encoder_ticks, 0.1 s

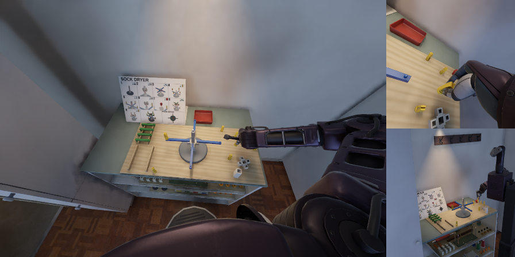R joints 78 69 -119 123 22 -70 115, 410 -305 147, 1 1 -100, 83 -57 0, 2, tips 13 28 104, 14 48 105, 6 38 53, -8 36 47, -18 35 43. Torso joints 897. Base. Camera 123 -18 709, 59 -12 -80, -20 -98 0
2941,2838,690,3445,2295,1256,3353,2,13,28,104,14,48,105,6,38,53,-8,36,47,-18,35,43,897,0,0,2048

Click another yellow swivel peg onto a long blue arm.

2966,2797,712,3480,2316,1260,3276,0,14,41,100,16,36,101,6,38,53,-8,35,48,-18,35,43,897,0,0,2048
